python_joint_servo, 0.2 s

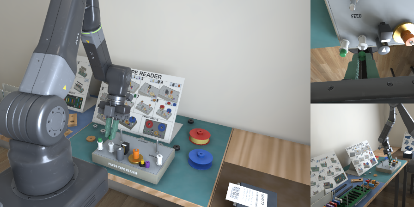R joints -10 45 109 5 45 6, 366 3 868, -34 1 -94, 0 -100 -1, 14. Torso joints 510. Base. Camera -298 -470 1389, 82 36 -43, 42 -91 4
arm.servo_j([-0.174, 0.792, 1.905, 0.092, 0.791, 0.097])
arm.gripper.move(0.014)
torso.move(0.510)
base.move(0.000, 0.000, 0.000)

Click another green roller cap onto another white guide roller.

arm.servo_j([-0.168, 0.800, 1.905, 0.086, 0.782, 0.095])
arm.gripper.move(0.000)
